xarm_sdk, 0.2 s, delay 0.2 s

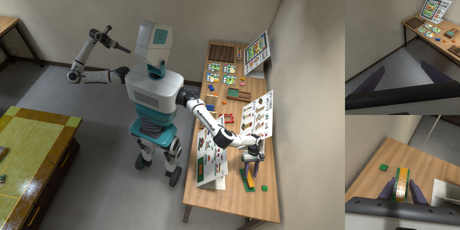R -58 -739 77, -45 -26 -85, -53 85 2, 50. L 296 419 451, 65 -20 -73, -27 -96 1, 128. Base. Camera -743 -507 1391, 54 27 -80, 45 -90 0
right.set_servo_cartesian([-58.5, -738.9, 77.0, 178.9, -31.7, -147.6])
right.set_gripper_position(331)
left.set_servo_cartesian([296.0, 418.6, 451.3, 178.9, -43.0, -15.1])
left.set_gripper_position(850)
base.move(0.0, 0.0, 0.0)

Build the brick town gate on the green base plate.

right.set_servo_cartesian([-17.1, -707.6, 148.6, 172.9, -26.9, -132.7])
left.set_servo_cartesian([295.8, 419.2, 450.9, 178.9, -43.0, -15.0])
